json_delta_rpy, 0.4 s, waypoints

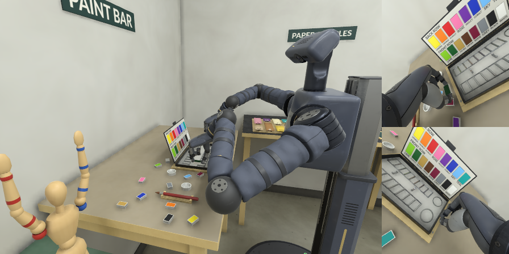R 487 -171 65, 5 1 -100, 97 25 5, 0, tips 15 37 124, 18 48 125, 6 44 68, -10 41 61, -21 40 55. L 463 129 59, 5 0 -100, -100 -7 -5, 14, tips 15 -27 124, 15 -68 125, 6 -44 64, -10 -42 58, -22 -41 52. Camera 226 866 433, 33 -90 -28, -94 -34 -1

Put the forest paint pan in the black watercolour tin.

{"right": {"position": {"x": -0.8, "y": 0.1, "z": 0.5}, "rotation": {"roll": 0.1, "pitch": 0.0, "yaw": -0.6}, "thumb": {"thumb_x": 0.5, "thumb_y": 5.5, "thumb_z": -1.3}, "index": {"index_x": 0.0, "index_y": 1.0, "index_z": 0.0}, "middle": {"middle_x": 0.0, "middle_y": 0.0, "middle_z": -0.1}, "ring": {"ring_x": -0.1, "ring_y": 0.2, "ring_z": -0.2}, "little": {"little_x": 0.8, "little_y": -0.1, "little_z": 1.1}}, "left": {"position": {"x": 1.7, "y": -64.5, "z": -21.0}, "rotation": {"roll": -0.2, "pitch": 0.1, "yaw": 0.5}, "grip": 0.01, "thumb": {"thumb_x": 0.5, "thumb_y": -7.2, "thumb_z": -1.5}, "index": {"index_x": 0.6, "index_y": 5.8, "index_z": -0.9}, "middle": {"middle_x": 0.0, "middle_y": -0.1, "middle_z": 0.0}, "ring": {"ring_x": -0.5, "ring_y": 0.5, "ring_z": 0.6}, "little": {"little_x": 0.8, "little_y": 0.9, "little_z": 0.5}}}
